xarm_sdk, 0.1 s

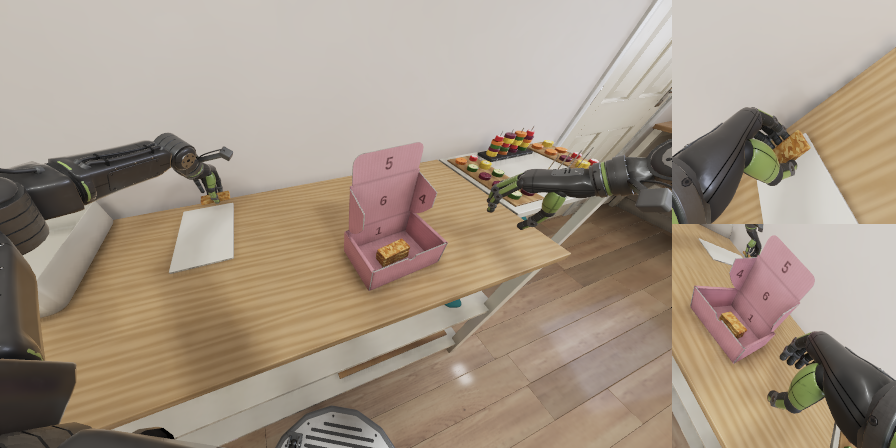R 528 -312 174, 11 17 -98, 55 81 21, 51, tips 15 14 124, 21 80 125, 4 80 125, -13 80 122, -28 83 109. L 633 468 75, 0 0 -100, -91 -41 0, 32, tips 14 -24 124, 21 -71 125, 4 -71 124, -12 -68 121, -27 -68 109. Base. Head 8 43. Camera 106 12 497, 72 10 -68, 14 -99 0
right.set_servo_cartesian([527.9, -312.2, 174.3, 168.0, -0.2, 146.1])
right.set_gripper_position(454)
right.move_thumb(15.1, 13.8, 124.5)
right.move_index(21.1, 80.1, 125.3)
right.move_middle(3.9, 80.0, 125.3)
right.move_ring(-12.7, 80.5, 121.8)
right.move_little(-27.7, 82.7, 109.1)
left.set_servo_cartesian([632.6, 467.9, 74.6, 179.9, 0.0, -65.6])
left.set_gripper_position(281)
left.move_thumb(14.4, -24.3, 123.9)
left.move_index(21.4, -70.6, 125.3)
left.move_middle(3.9, -71.4, 124.1)
left.move_ring(-12.1, -68.0, 121.4)
left.move_little(-27.5, -68.3, 109.4)
base.move(0.0, 0.0, 0.0)
head.move(7.9, 43.0)

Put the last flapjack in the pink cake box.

right.set_servo_cartesian([527.6, -312.5, 174.4, 168.0, -0.2, 146.0])
right.set_gripper_position(458)
right.move_thumb(15.2, 13.5, 124.5)
right.move_index(21.1, 80.8, 125.3)
right.move_middle(4.0, 80.1, 125.3)
right.move_ring(-12.7, 80.7, 121.8)
right.move_little(-27.5, 82.5, 109.0)
left.set_servo_cartesian([608.1, 426.0, 85.6, 180.4, -0.1, -64.1])
left.set_gripper_position(148)
left.move_thumb(15.1, -33.3, 121.9)
left.move_index(21.0, -63.5, 123.7)
left.move_middle(3.9, -71.7, 124.2)
left.move_ring(-11.9, -66.5, 121.1)
left.move_little(-27.6, -68.6, 109.4)
head.move(7.8, 43.0)
